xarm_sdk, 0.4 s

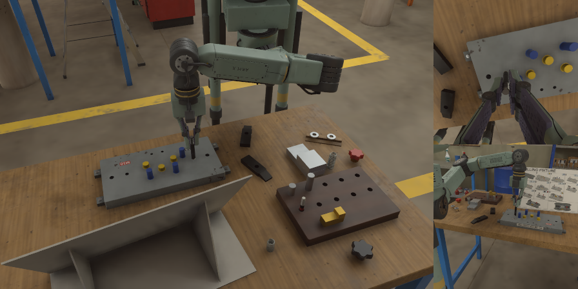R 593 -231 108, 0 0 -100, 5 -100 0, 10. Base. Camera 1359 -197 731, -76 3 -65, 6 100 -2
arm.set_servo_cartesian([593.2, -231.3, 107.6, -179.8, -0.2, 2.8])
arm.set_gripper_position(73)
base.move(0.0, 0.0, 0.0)

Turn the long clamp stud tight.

arm.set_servo_cartesian([590.4, -236.4, 107.5, -179.9, 0.1, -53.6])
arm.set_gripper_position(3)
base.move(0.0, 0.2, 0.0)
